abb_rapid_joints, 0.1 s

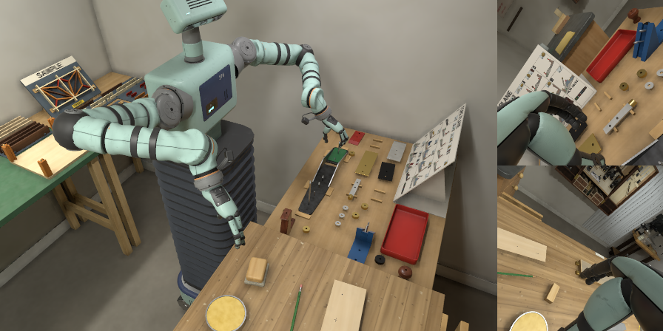R joints 30 114 -28 118 -122 73 -137, 397 -465 420, 0 0 -100, 87 -50 0, 81, tips 13 -10 103, 18 89 104, 3 90 105. L joints 43 66 -60 125 58 -90 99, 423 245 210, 0 9 -100, -100 -4 0, 44, tips 13 -11 104, 20 -68 105, 5 -68 105. Torso joints 430. Base. Camera 742 -937 1081, -40 66 -63, 87 48 -5
T_ROB_R: MoveAbsJ [29.9,113.7,-27.5,117.7,-121.5,73.3,-136.6], vmax, fine, tool0;
T_ROB_R: g_MoveTo 80.6;
T_ROB_R: Set_thumb [12.6,-10.3,103.3];
T_ROB_R: Set_index [17.8,89.0,104.3];
T_ROB_R: Set_middle [3.4,89.6,105.3];
T_ROB_L: MoveAbsJ [43.4,66.5,-60.0,124.7,58.1,-89.7,99.3], vmax, fine, tool0;
T_ROB_L: g_MoveTo 44.3;
T_ROB_L: Set_thumb [12.8,-10.9,104.3];
T_ROB_L: Set_index [20.0,-67.6,105.1];
T_ROB_L: Set_middle [5.0,-67.9,105.0];
Set_torso [430.4];
Set_base [0.0,0.0,0.0];

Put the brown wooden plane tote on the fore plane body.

T_ROB_R: MoveAbsJ [29.9,113.8,-27.5,117.7,-121.4,73.2,-136.7], vmax, fine, tool0;
T_ROB_L: MoveAbsJ [45.1,55.5,-62.7,124.4,58.3,-101.6,109.0], vmax, fine, tool0;
T_ROB_L: g_MoveTo 44.4;
T_ROB_L: Set_thumb [12.9,-10.5,104.3];
T_ROB_L: Set_index [20.0,-67.8,105.1];
T_ROB_L: Set_middle [5.0,-68.1,105.1];
Set_base [0.0,-0.1,0.0];
